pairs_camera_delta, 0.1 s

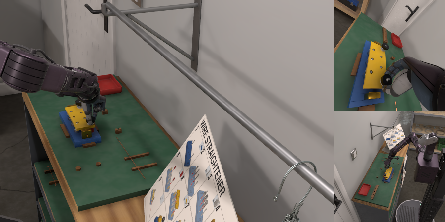R -240 26 1532, -3 89 46, 12 -46 88, 21, tips 10 22 104, 21 56 105, 5 55 104, -8 34 51, -17 33 46. Base. Camera 841, 3 -88 -47

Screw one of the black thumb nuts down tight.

position x=-1 y=+0 z=+1 rotation rx=-0.5 ry=+15.6 rz=+8.5 grip=-15 thumb thumb_x=+6 thumb_y=+14 thumb_z=-4 index index_x=-2 index_y=-7 index_z=-2 middle middle_x=+0 middle_y=-5 middle_z=-1 ring ring_x=+0 ring_y=+0 ring_z=-2 little little_x=+0 little_y=+0 little_z=-1 | base forward=+0 left=+0 turn_left=+0.0
